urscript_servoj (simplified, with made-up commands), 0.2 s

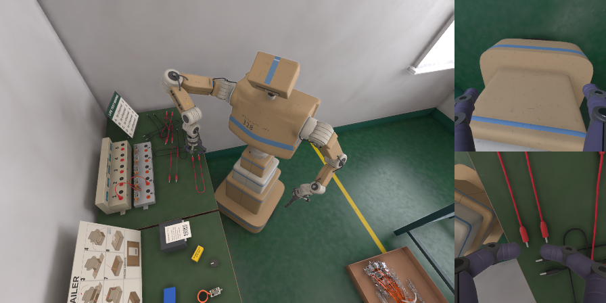R joints 122 37 -126 126 -64 11 -126, 318 -274 881, -3 -3 -100, 50 -87 1, 22, tips 0 -19 130, 0 19 130. L joints -32 28 -7 84 -44 -37 -123, 26 314 501, -13 -23 -96, 99 7 -15, 126, tips 0 75 146, 0 -74 147. Torso joints 448. Base. Camera 838 290 1890, -51 -33 -80, -57 82 2
right: servoj([2.1360, 0.6384, -2.1996, 2.1979, -1.1238, 0.1974, -2.2038])
right: rq_move(211)
right: set_thumb([0.000, -0.019, 0.130])
right: set_index([0.000, 0.019, 0.130])
left: servoj([-0.5557, 0.4945, -0.1309, 1.4696, -0.7734, -0.6453, -2.1384])
left: rq_move(0)
left: set_thumb([0.000, 0.075, 0.146])
left: set_index([0.000, -0.074, 0.147])
set_torso([0.448])
set_base([0.000, 0.000, 0.0000])

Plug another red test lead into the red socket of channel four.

right: servoj([2.1117, 0.6715, -2.2177, 2.1733, -1.1348, 0.1697, -2.4115])
left: servoj([-0.5578, 0.4954, -0.1293, 1.4749, -0.7757, -0.6473, -2.1352])
set_torso([0.447])
